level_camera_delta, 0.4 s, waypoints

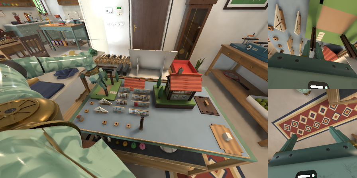R 477 297 -273, 1 100 0, 35 0 94, 110. L -207 417 488, 34 94 -4, 13 0 99, 16. Base. Head 39 42. Camera 541, 0 67 74, 100 0 0

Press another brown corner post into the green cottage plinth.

R500500500 L500498500500500500484 B500500500
